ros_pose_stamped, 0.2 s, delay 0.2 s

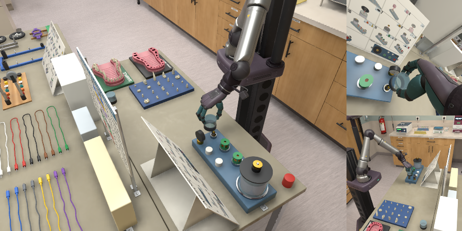R 394 352 147, 0 -1 -100, 100 -8 0, 45, tips 15 17 124, 24 77 125, 6 76 125, -10 43 56, -22 42 51. Base. Camera 793 1080 923, -23 -70 -67, -94 35 -5
pose: {position: {x: 0.3935, y: 0.3522, z: 0.1470}, orientation: {x: 0.735, y: 0.678, z: -0.002, w: 0.003}}
gripper: {position: 0.0445}
thumb: {thumb_x: 0.0151, thumb_y: 0.0169, thumb_z: 0.1244}
index: {index_x: 0.0243, index_y: 0.0768, index_z: 0.1253}
middle: {middle_x: 0.0063, middle_y: 0.0761, middle_z: 0.1252}
ring: {ring_x: -0.0102, ring_y: 0.0428, ring_z: 0.0560}
little: {little_x: -0.0220, little_y: 0.0417, little_z: 0.0507}
base: {forward: 0.0000, left: 0.0000, turn_left: 0.000}

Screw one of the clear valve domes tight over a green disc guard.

pose: {position: {x: 0.3696, y: 0.4654, z: 0.1541}, orientation: {x: 0.626, y: 0.780, z: -0.002, w: 0.003}}
gripper: {position: 0.0299}
thumb: {thumb_x: 0.0166, thumb_y: 0.0386, thumb_z: 0.1198}
index: {index_x: 0.0228, index_y: 0.0662, index_z: 0.1237}
middle: {middle_x: 0.0061, middle_y: 0.0646, middle_z: 0.1221}
ring: {ring_x: -0.0106, ring_y: 0.0423, ring_z: 0.0566}
little: {little_x: -0.0213, little_y: 0.0409, little_z: 0.0514}
